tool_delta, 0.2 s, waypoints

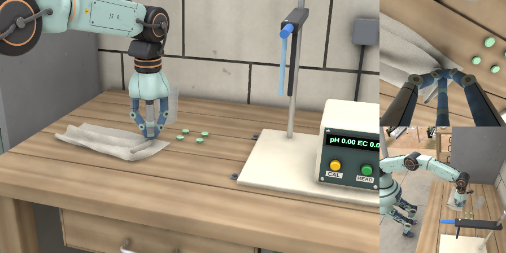R -90 431 1014, 0 100 1, 91 0 -42, 0, tips 0 -7 147, 7 3 147, -6 3 147. Camera 463, 0 38 92, 100 0 0

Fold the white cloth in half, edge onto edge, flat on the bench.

R500500500500500500509t500506494i488494489m510494489
